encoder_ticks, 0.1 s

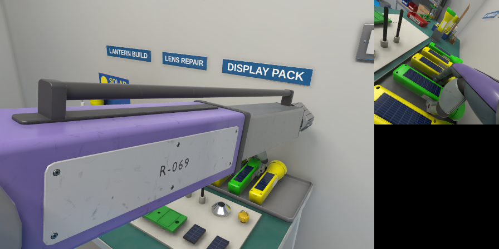R joints -2 79 302 37 -86 -96, 778 139 39, -8 0 -100, -8 100 0, 45, tips 15 17 122, 24 79 123, 7 77 123, -9 32 79, -18 32 70. Torso joints 689. Base. Camera 83 -202 490, 70 61 -37, 67 -75 2
2023,2945,302,2471,1065,957,45,15,17,122,24,79,123,7,77,123,-9,32,79,-18,32,70,689,0,0,2048

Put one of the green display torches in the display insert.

2023,2942,302,2471,1070,955,46,15,17,122,24,79,123,7,77,122,-9,31,78,-18,32,71,690,0,0,2048
